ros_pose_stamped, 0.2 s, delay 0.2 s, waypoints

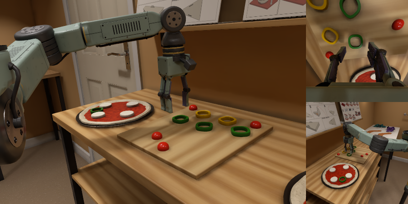R 672 264 67, 0 1 -100, -98 -18 0, 61. Base. Camera 344 -388 300, 35 89 -29, 92 -38 -8
pose: {position: {x: 0.6722, y: 0.2640, z: 0.0673}, orientation: {x: -0.767, y: 0.642, z: 0.003, w: 0.001}}
gripper: {position: 0.0609}
base: {forward: 0.0000, left: 0.0000, turn_left: 0.000}

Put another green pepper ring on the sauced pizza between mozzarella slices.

pose: {position: {x: 0.6792, y: 0.2544, z: 0.0658}, orientation: {x: -0.768, y: 0.641, z: 0.002, w: 0.001}}
base: {forward: -0.0007, left: 0.0000, turn_left: 0.000}
